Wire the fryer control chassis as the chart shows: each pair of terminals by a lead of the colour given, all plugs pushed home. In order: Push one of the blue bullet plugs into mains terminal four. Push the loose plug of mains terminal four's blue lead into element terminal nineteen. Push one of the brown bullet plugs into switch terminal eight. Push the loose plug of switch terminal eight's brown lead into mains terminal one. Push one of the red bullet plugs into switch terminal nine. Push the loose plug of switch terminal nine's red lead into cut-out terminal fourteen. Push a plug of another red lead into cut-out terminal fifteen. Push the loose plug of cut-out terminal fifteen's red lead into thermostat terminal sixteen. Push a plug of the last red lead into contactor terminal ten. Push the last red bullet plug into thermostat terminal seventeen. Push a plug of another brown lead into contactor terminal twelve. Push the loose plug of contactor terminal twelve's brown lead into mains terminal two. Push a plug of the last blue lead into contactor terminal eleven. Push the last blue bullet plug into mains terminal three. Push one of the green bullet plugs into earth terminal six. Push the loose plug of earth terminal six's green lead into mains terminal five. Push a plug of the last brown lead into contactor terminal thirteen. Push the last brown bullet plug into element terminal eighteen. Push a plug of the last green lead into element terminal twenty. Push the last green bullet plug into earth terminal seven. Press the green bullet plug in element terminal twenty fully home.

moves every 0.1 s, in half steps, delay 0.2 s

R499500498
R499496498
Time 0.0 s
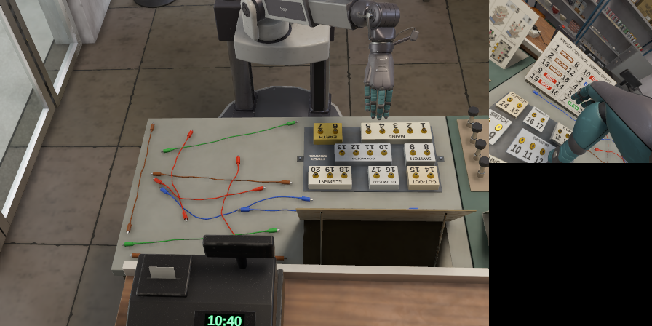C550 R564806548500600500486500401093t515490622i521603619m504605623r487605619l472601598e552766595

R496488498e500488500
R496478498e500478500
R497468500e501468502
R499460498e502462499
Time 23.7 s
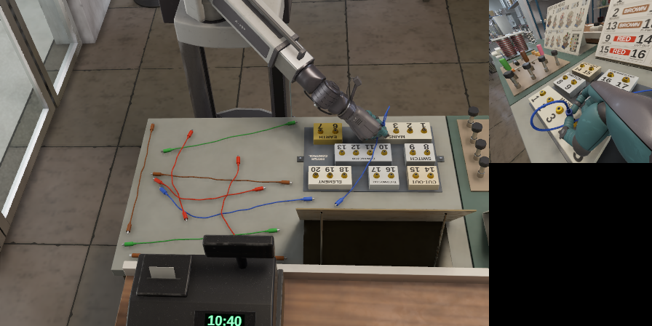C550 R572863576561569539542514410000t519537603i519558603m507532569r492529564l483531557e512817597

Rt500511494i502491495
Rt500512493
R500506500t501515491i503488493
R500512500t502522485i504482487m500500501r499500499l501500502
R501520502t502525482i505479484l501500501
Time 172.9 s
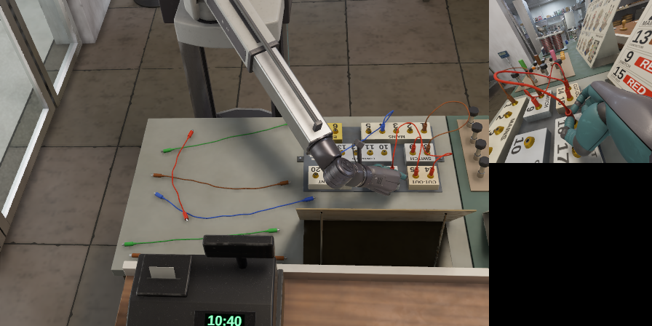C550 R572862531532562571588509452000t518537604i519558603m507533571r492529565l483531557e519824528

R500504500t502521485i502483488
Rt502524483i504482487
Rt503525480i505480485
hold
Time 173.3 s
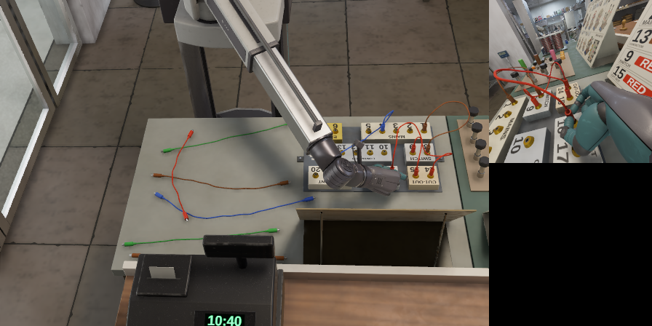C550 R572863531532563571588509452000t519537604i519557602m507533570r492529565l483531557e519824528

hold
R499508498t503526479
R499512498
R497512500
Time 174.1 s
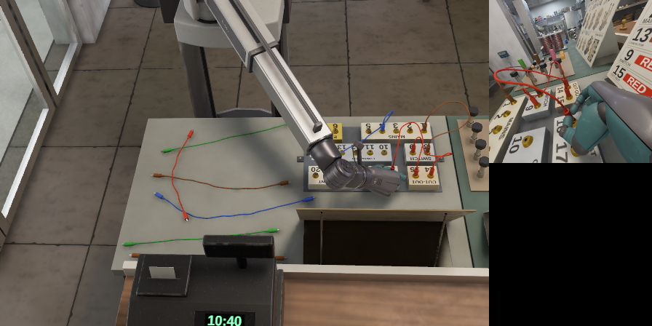C550 R572864531532563571588509452000t521537605i519557602m507533570r492529565l483531557e519825528

hold
hold
R499506498t500523481i503484489
R499504498t499511493i501493496r500500499l500500501
R500502500t500499500i500501500r500500501l500500501
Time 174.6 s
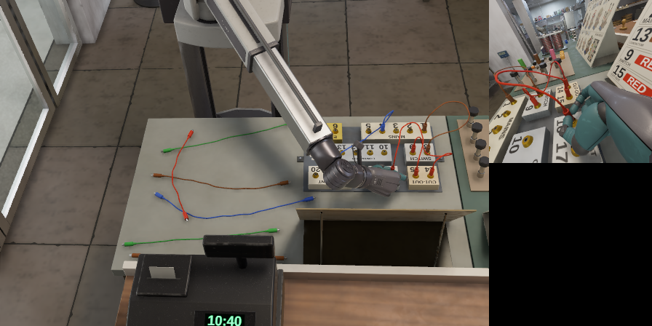C550 R572864531532563571587509452000t521538605i520557602m507533570r492529565l483531557e519825528

R500500503r499500500l501500500
Rt500499500r500500499l501500500
Rt500499500i500501501r500500499
Rt500497501i500502501
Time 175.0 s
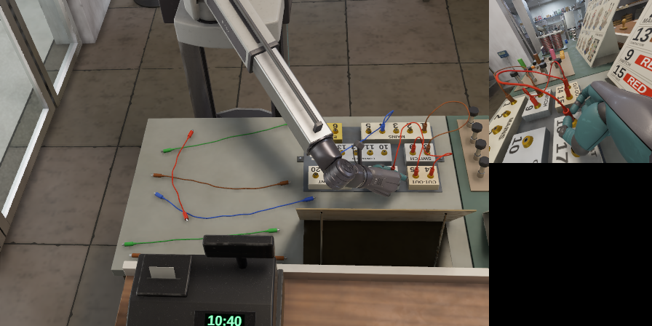C550 R572864531532563571587509452000t521536605i519558602m507533570r492528566l483531557e519825528

Rt499494500i499507502m500500504r500500502l500500502
Rt498493499i498509502m500501510r500501506l499500508
Rt497496499i498506502m500502511l499500506
R499498498t498499499i499502501m499503510r500500505l499501509
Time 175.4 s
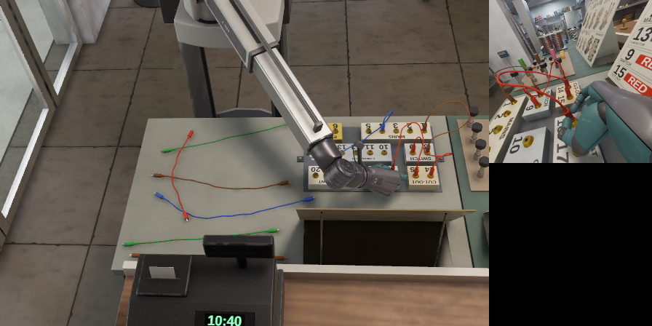C550 R572864531532562571588509452000t521533606i519561603m507533571r492528566l483531557e519825528

Rt498503499i500499500m499503508r499502507l500502509
R500496503499500498500t499506499i501495499
R502496506497500500500m500501503
R502496506t500503500i500495499
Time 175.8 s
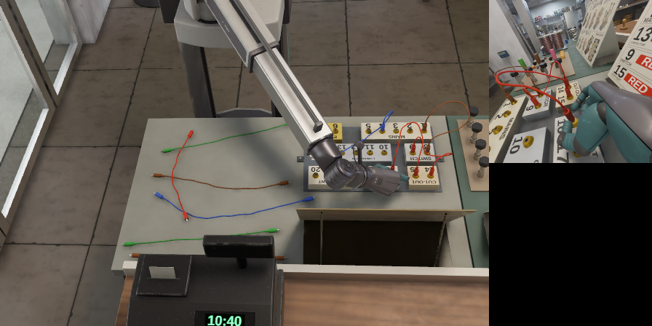C550 R572864531532562571588509452006t518530604i518566605m506535584r492529574l482531567e519825528

R501498502502500499500i500496499
Ri500496499
Rt500496500i500496500
Rt500499499i500500501
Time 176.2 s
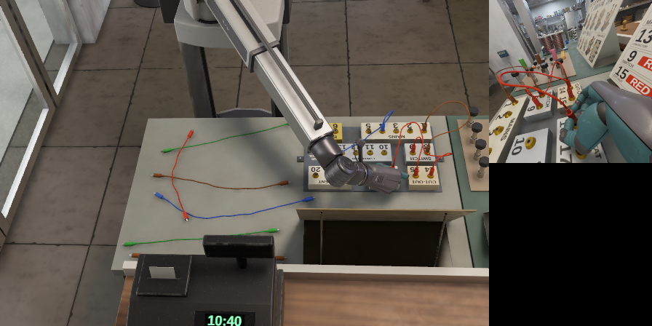C550 R573863532532563570588508452000t517534604i518561604m506536586r491531578l482532570e520825529

Rt501510495i501492495m500499498r500499498l501500499
Rt503520489i504484488m500498496r500499496l501499496
Rt503524485i505480482m500498496l502499496
R497498500502500499500i505480483m500498496r500499496l502499496
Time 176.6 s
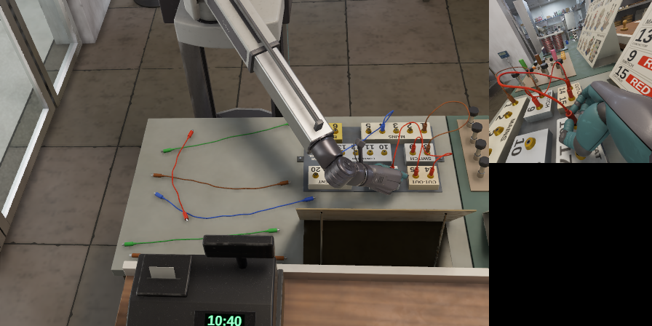C550 R573863532533563571588508452000t517533604i519558604m506536586r491531578l482532570e520825529

Rt503524484i505479483m500498496r500499496l502500496
Rm500499496r500499496l501499496
Rm500499496r500499496l501499496
Rt504523483i505479482m500499496r500499496l501499496
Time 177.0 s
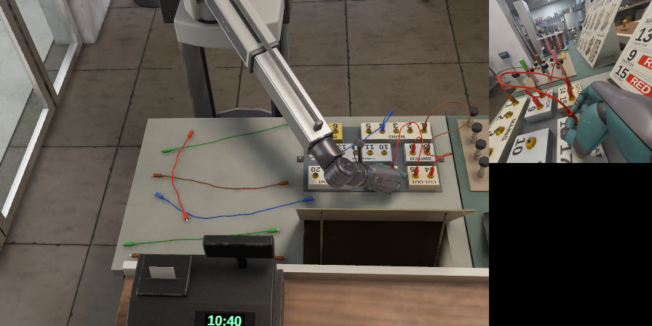C550 R573863533533562571588508452000t517537603i519557603m506533581r491530574l483531565e519825529

Rm500499496r500499496
R500504497m501499496r500499496
R498512494m500500496r500500496l500501499
R496518495
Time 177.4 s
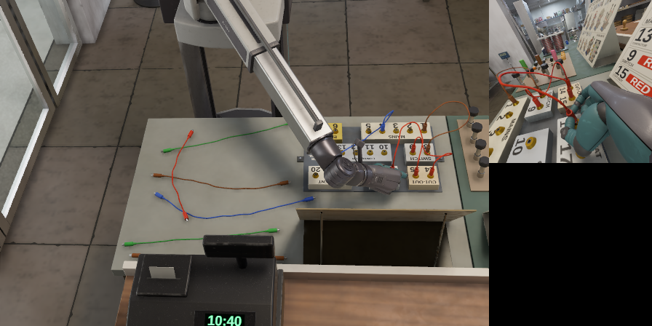C550 R573863532533562571588508452000t517537603i519557603m506532576r492529569l484530559e519825529

R496524495
R497526497501500502500m500500497r500500497l500501499
hold
hold
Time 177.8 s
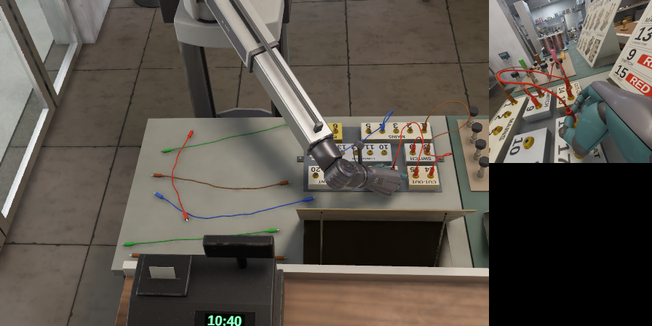C550 R573864532533562571588508452000t520537603i519557603m507532572r492528567l483531558e520826528

Rr500500497
hold
R497514500
R497506500
R497502500
hold
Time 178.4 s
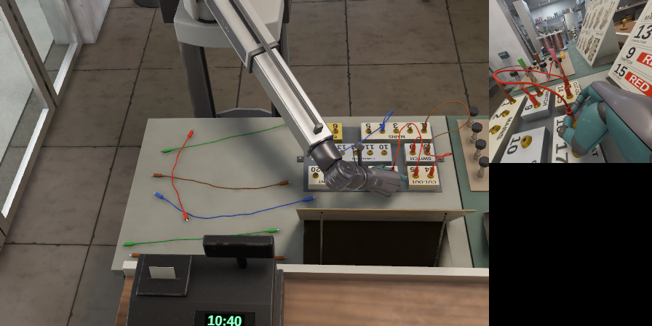C550 R572865531533562571588508452000t521537603i520556602m507532570r492528564l483531556e519827528

hold
Rt501521486i504482486
R497506500t500510495i502492495r500500499
Rt500499500i500501500r500500501l500500501
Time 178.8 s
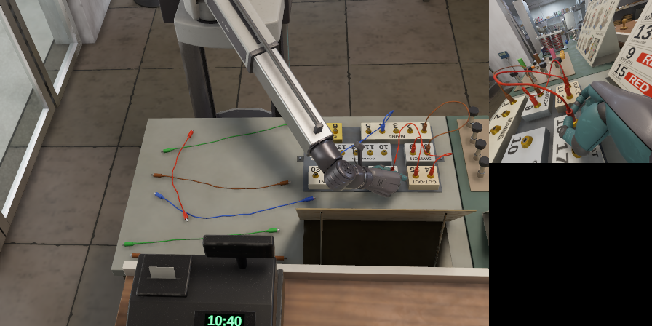C550 R572865531533562571588508452000t520537604i519557602m507532570r492528564l483531556e519827528

R497504500r499500500l500500499
Rr500500499l501500500
Rt499499500i499500500r500500499l501500500
Rt499498499i499502500m500500501r500500501l500500501
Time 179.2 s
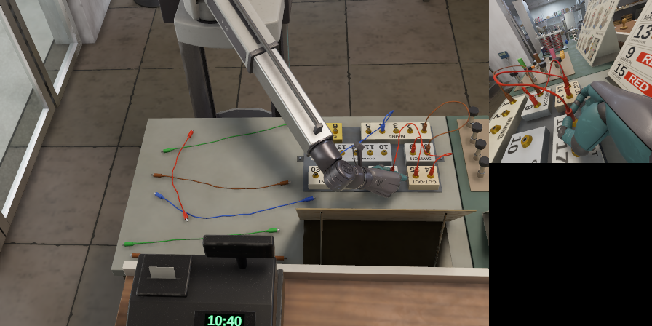C550 R572865531533562571588508452000t521535604i520559603m507532570r492528565l483531556e519827528

Rt498494501i499506501m500501505r500500503l500499503
Rt497491501i499509502m500502510r500501505l500500505
Rt498494501i499506502m500501507r500501505l500500507
R496496495t498500499i499501501m500500507l499501510
R490482485499502498500t499499499i499502500m500503508r499502505
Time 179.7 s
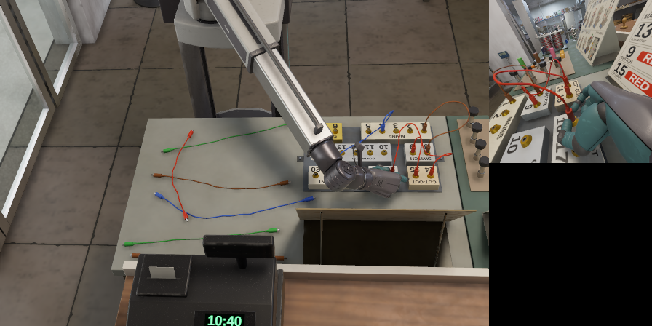C550 R572866531533562571588509452005t519529605i518565604m507533575r492528568l483531558e519827528

R484464474495504497500m500501503r499502505l500501504
R481440471492506496500i500503500m500501503r500501503l500501502
R483420473489504493500m499501503r500501503l500501502
R488408482482498491500
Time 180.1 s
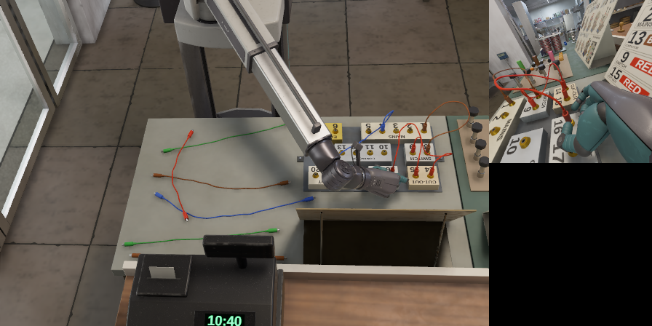C550 R571862528534563570587507451010t518527604i517569605m507535584r491531575l482532567e517824527

R491404489474494490500
R485402494467492488500m500501501r500500501l501500502
R472412497467492488500
R441444494468494490500
